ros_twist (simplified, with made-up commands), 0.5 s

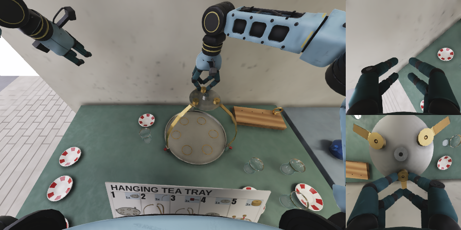R 543 -122 300, 0 0 -100, 3 100 0, 16, tips 18 -17 130, 19 16 130, -19 4 127, -19 -6 127. L 579 327 409, 64 0 -77, -54 -71 -45, 21, tips 19 18 131, 19 -18 131, -19 -18 131, -19 18 131. Base. Head 0 52. Camera 129 1 635, 61 0 -79, 0 -100 0

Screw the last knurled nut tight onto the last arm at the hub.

right_twist: {linear: {x: -0.005, y: 0.018, z: 0.000}, angular: {x: 0.00, y: -0.01, z: 0.94}}
right_gripper: {position: 0.001}
right_thumb: {thumb_x: 0.000, thumb_y: 0.000, thumb_z: 0.000}
right_index: {index_x: 0.000, index_y: 0.000, index_z: 0.000}
right_middle: {middle_x: 0.000, middle_y: 0.000, middle_z: 0.000}
right_ring: {ring_x: 0.000, ring_y: 0.000, ring_z: 0.000}
left_twist: {linear: {x: 0.000, y: 0.000, z: 0.000}, angular: {x: 0.00, y: 0.00, z: 0.00}}
left_gripper: {position: 0.021}
left_thumb: {thumb_x: 0.000, thumb_y: 0.000, thumb_z: 0.000}
left_index: {index_x: 0.000, index_y: 0.000, index_z: 0.000}
left_middle: {middle_x: 0.000, middle_y: 0.000, middle_z: 0.000}
left_ring: {ring_x: 0.000, ring_y: 0.000, ring_z: 0.000}
cmd_vel: {linear: {x: 0.000, y: 0.000}, angular: {z: 0.000}}
head: {pan: 0.00, tilt: 0.00}
